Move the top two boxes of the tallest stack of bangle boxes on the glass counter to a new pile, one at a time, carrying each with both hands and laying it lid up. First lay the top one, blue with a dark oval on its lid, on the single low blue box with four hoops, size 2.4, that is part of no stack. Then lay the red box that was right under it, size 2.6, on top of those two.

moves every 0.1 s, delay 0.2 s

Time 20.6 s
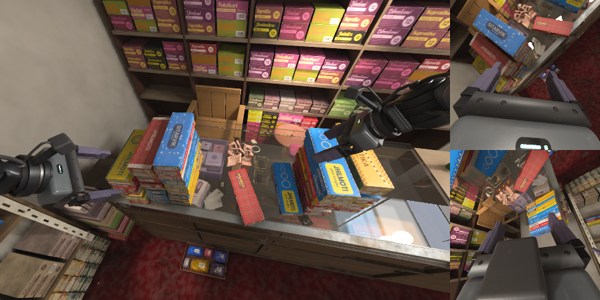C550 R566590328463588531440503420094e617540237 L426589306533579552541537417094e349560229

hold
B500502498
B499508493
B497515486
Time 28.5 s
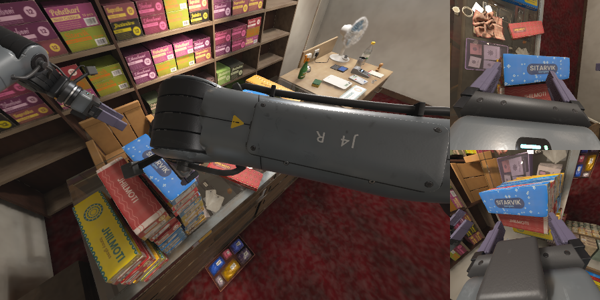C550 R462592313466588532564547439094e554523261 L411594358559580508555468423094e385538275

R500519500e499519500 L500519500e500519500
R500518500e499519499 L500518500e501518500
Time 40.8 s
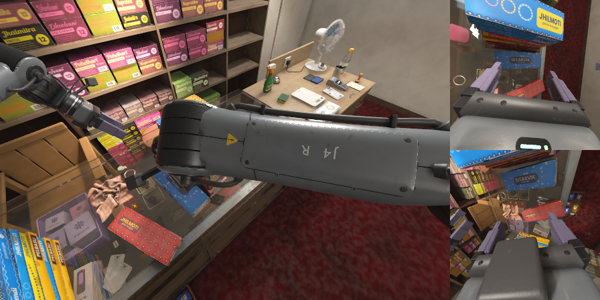C550 R461599312465588531565547441094e554525262 L409601355559580509556467424094e379543272

B494505500
B488510500
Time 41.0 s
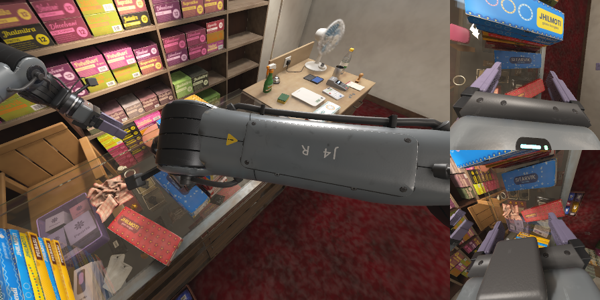C550 R461599312465588531565547441094e554525262 L409601356559580509556468424094e378543272

B481515500
B475520499
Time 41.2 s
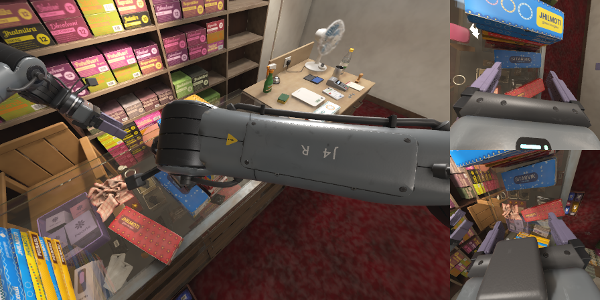C550 R461599312465588531565547441094e553525262 L409601356559580509556467424094e378543272

B469525499
B464529499
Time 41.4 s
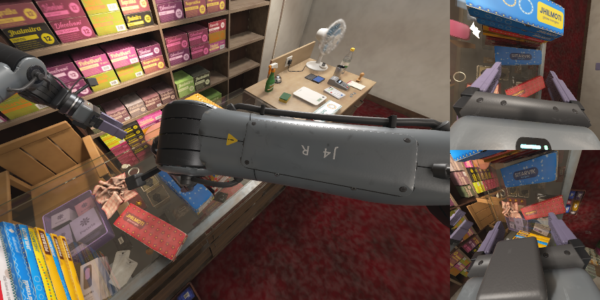C550 R461599312465588531565547441094e554525262 L409601355559580509556467424094e378543272

B460532499
B456536499
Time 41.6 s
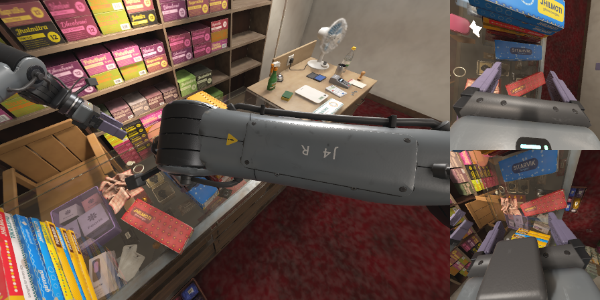C550 R461599312465588531565547441094e555525264 L409601356559580509556467424094e380543274

B453538499
B450540499
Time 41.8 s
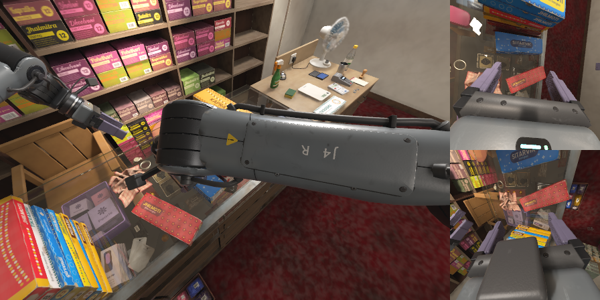C550 R461599312465588531565547441094e553525262 L409601355559580509556467424094e378543272

B448542499
B447543499
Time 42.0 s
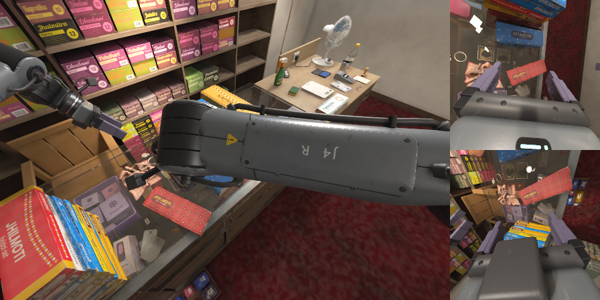C550 R461599312465588531565547441094e554525262 L409601355559580509556468424094e379543272

B446543499
B446543499
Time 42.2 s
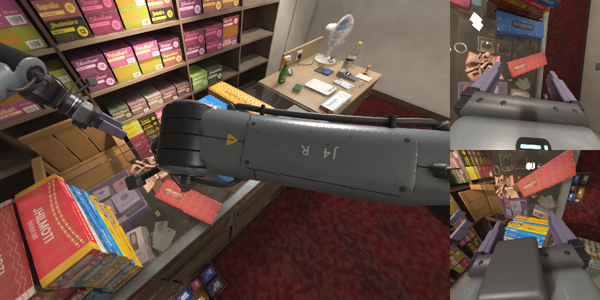C550 R461599312465588531565547441094e554525262 L409601355559580509556467424094e379543272

B448542499
B450541499
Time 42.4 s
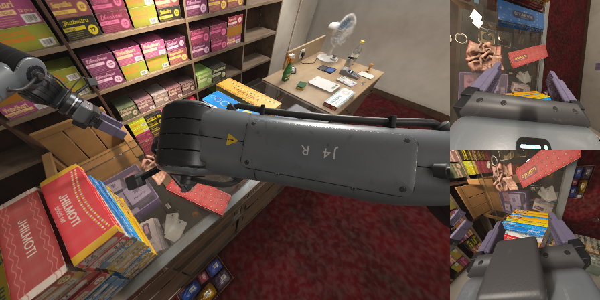C550 R461599312465588531565547441094e554525262 L409601355559580509556467424094e379543272

B453538499
B456536500
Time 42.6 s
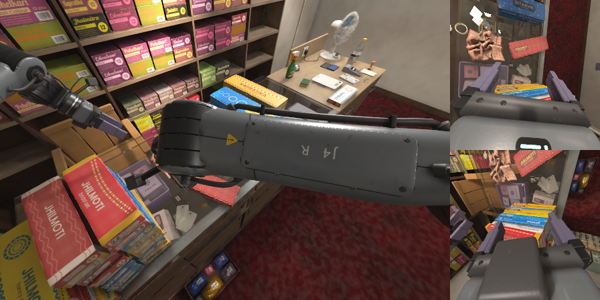C550 R461599312465588531565547441094e554525262 L409601355559580509556467424094e379543272

B459533500
B464529499
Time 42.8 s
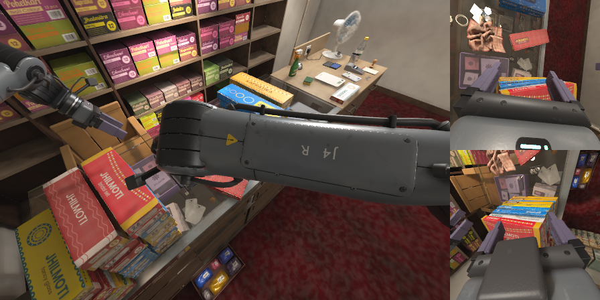C550 R461599312465588531565547441094e554525262 L409601355559580509556467424094e379543272

B469524499
B475520500
